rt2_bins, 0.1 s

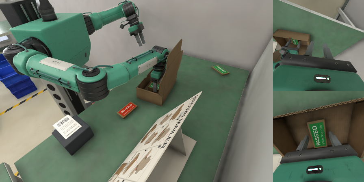R 645 9 815, 0 0 -100, 22 97 0, 72. L 491 237 977, 37 -9 -93, 24 97 0, 35. Base. Camera 741 -627 1339, -26 71 -66, 95 29 -7

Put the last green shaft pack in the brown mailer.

0 128 128 140 128 128 128 89 128 128 128 128 128 128 174 128 128 128
